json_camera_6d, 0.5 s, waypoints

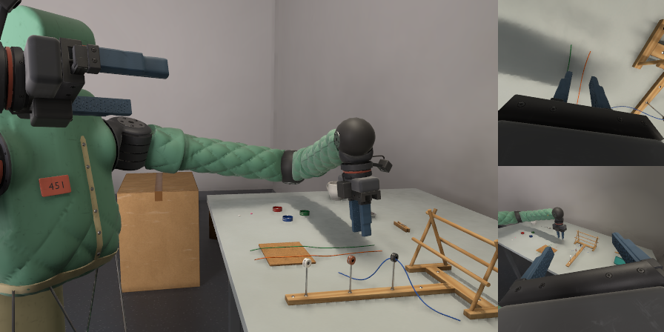R -131 -89 513, 83 -2 56, 54 -24 -80, 110. L 255 142 998, 10 99 11, 24 8 -97, 33. Camera 1155, 0 -99 -16
{"right": {"position": [-0.131, -0.089, 0.513], "rotation": [-0.149, -0.971, 0.188, 0.544, -0.239, -0.804], "gripper": 0.110}, "left": {"position": [0.255, 0.142, 0.998], "rotation": [0.965, -0.126, 0.232, 0.243, 0.084, -0.966], "gripper": 0.033}}

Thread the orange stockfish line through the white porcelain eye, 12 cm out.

{"right": {"position": [-0.132, -0.090, 0.512], "rotation": [-0.150, -0.970, 0.189, 0.543, -0.241, -0.804], "gripper": 0.110}, "left": {"position": [0.253, 0.167, 0.984], "rotation": [0.967, -0.039, 0.251, 0.254, 0.156, -0.954], "gripper": 0.033}}
